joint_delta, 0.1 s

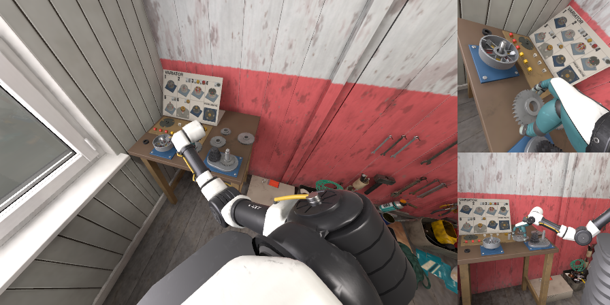R joints 33 -3 76 -15 -71 18, 620 -235 899, 2 0 -100, 95 -30 2, 80, tips 15 0 125, 24 95 127, 6 95 125, -10 43 56, -22 41 51. Torso joints 390. Base. Head -36 48. Camera 64 -50 1490, 53 -40 -75, -59 -80 1

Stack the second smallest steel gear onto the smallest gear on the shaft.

R478513615484396520485t501533498i499486501m500483498r500500500l500500500 B500500500
